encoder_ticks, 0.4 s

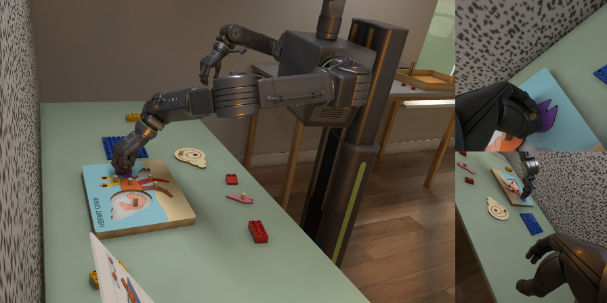R joints 114 122 -104 138 97 -68 -20, 302 -372 182, 2 -3 -100, 81 58 -1, 35, tips 13 15 105, 20 63 105, 6 63 106, -8 33 55, -18 33 50. L joints 87 17 -113 82 51 -67 102, 605 61 37, 0 -3 -100, -94 -34 1, 8, tips 13 -28 104, 20 -49 105, 5 -49 105, -8 -34 54, -18 -33 49. Torso joints 636. Base. Camera 587 1044 573, -24 -87 -42, -97 21 12
3340,3437,870,3614,3150,1272,1815,35,13,15,105,20,63,105,6,63,106,-8,33,55,-18,33,50,3042,2246,767,2984,2627,1283,3210,8,13,-28,104,20,-49,105,5,-49,105,-8,-34,54,-18,-33,49,636,0,0,2048

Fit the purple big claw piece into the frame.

3340,3437,870,3614,3150,1272,1815,35,13,15,105,20,63,105,6,63,106,-8,33,55,-18,33,50,3046,2250,770,2990,2630,1279,3208,12,13,-26,104,20,-51,105,5,-51,105,-8,-34,54,-18,-34,49,636,0,0,2048
